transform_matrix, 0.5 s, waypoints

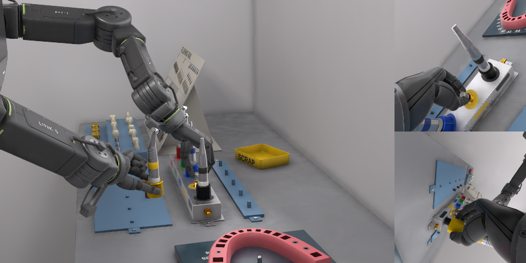R 422 -260 108, 84 19 -50, -21 98 1, 25, tips 14 20 104, 20 58 106, 4 58 106, -8 36 47, -19 35 42. L 541 -70 67, 0 1 -100, -98 22 0, 8, tips 13 -28 104, 17 -49 105, 4 -48 105, -10 -43 102, -23 -44 92. Base. Camera 329 -1433 514, 15 96 -25, 99 -16 -3
right matrix: -0.492 -0.214 0.844 0.422 -0.100 0.977 0.189 -0.260 -0.865 0.008 -0.502 0.108; gripper: 0.025; thumb: 0.014 0.020 0.104; index: 0.020 0.058 0.106; middle: 0.004 0.058 0.106; ring: -0.008 0.036 0.047; little: -0.019 0.035 0.042
left matrix: -0.221 -0.975 0.001 0.541 -0.975 0.221 0.006 -0.070 -0.006 0.000 -1.000 0.067; gripper: 0.008; thumb: 0.013 -0.028 0.104; index: 0.017 -0.049 0.105; middle: 0.004 -0.048 0.105; ring: -0.010 -0.043 0.102; little: -0.023 -0.044 0.092
base: 0.000 0.000 0.000

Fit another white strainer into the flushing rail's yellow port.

right gripper: 0.011; thumb: 0.016 0.041 0.098; index: 0.018 0.046 0.102; middle: 0.004 0.049 0.103; ring: -0.008 0.036 0.046; little: -0.018 0.035 0.043
left matrix: -0.220 -0.975 0.001 0.541 -0.975 0.220 0.006 -0.070 -0.006 0.000 -1.000 0.063; gripper: 0.000; thumb: 0.014 -0.035 0.102; index: 0.018 -0.043 0.104; middle: 0.004 -0.045 0.104
